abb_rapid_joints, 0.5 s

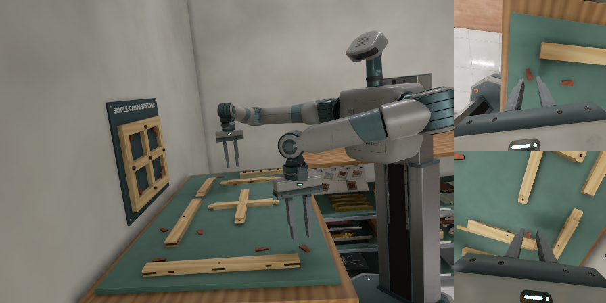R joints 85 72 -73 112 93 -101 -26, 509 -450 974, 0 0 -100, 92 -40 0, 33. L joints 98 36 -105 91 -83 80 -56, 662 223 898, 0 0 -100, 95 -32 0, 33. Torso joints 657. Base. Camera 1216 934 1314, -44 -88 -17, -88 46 -12
T_ROB_R: MoveAbsJ [84.6,72.1,-73.1,112.5,92.7,-101.3,-26.1], vmax, fine, tool0;
T_ROB_R: g_MoveTo 33.0;
T_ROB_L: MoveAbsJ [98.4,36.3,-105.5,90.6,-83.4,79.7,-55.8], vmax, fine, tool0;
T_ROB_L: g_MoveTo 33.2;
Set_torso [657.1];
Set_base [0.0,0.0,0.0];

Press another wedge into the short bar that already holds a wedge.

T_ROB_R: MoveAbsJ [84.6,72.1,-73.1,112.4,92.7,-101.2,-26.2], vmax, fine, tool0;
T_ROB_L: MoveAbsJ [98.2,36.6,-105.5,90.8,-83.8,79.4,-55.8], vmax, fine, tool0;
Set_base [0.1,0.0,0.0];
